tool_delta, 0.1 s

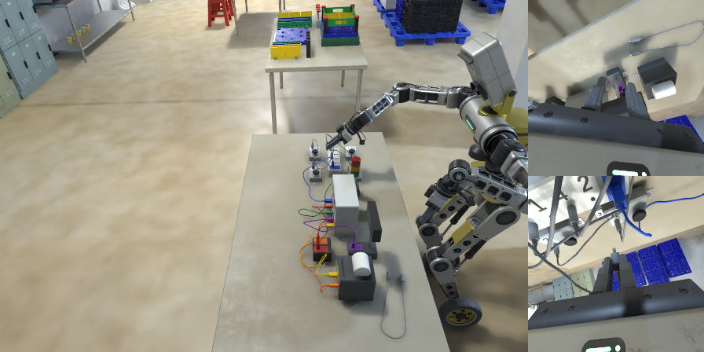R 245 1055 1614, -75 66 2, -11 -10 -99, 13. L 491 970 1000, -33 95 3, -61 -19 -77, 34. Base. Camera 1208, -4 60 80, 100 7 0

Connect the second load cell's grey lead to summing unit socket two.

R525493529504495489487 L500500500 B500500500
